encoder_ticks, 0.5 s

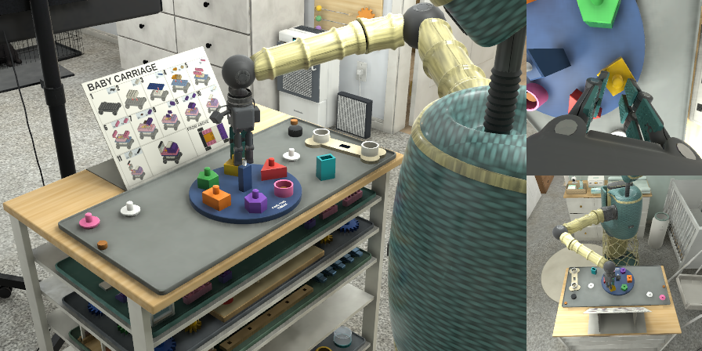R joints 112 64 62 106 98 79 -2, 707 -385 72, 1 0 -100, 64 -77 0, 29. Torso joints 543. Base. Camera -17 1060 871, 37 -80 -47, -91 -41 -2
3325,2781,2752,3250,3163,2945,2028,29,543,0,0,2048

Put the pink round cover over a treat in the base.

3345,2755,2762,3237,3187,2968,2037,36,543,0,0,2048
